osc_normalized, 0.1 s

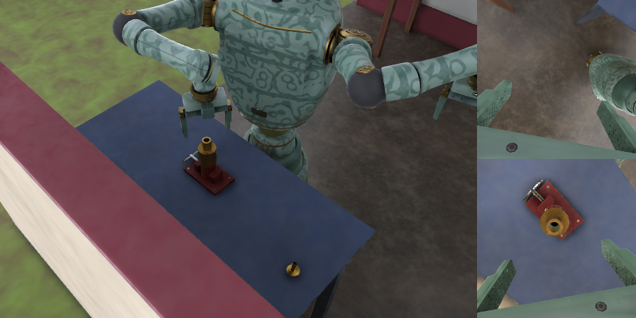R 439 -29 236, 0 0 -100, -69 73 0, 110. L 181 580 324, 0 0 -100, 0 -100 0, 110. Base. Camera 1171 455 1099, -59 -31 -75, -47 88 1

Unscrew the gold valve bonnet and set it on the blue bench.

[-0.015, -0.015, -0.020, 0.002, 0.000, -0.237, -1.00, 0.000, 0.000, 0.000, 0.000, 0.000, 0.000, -1.00, 0.000, 0.000, 0.000]
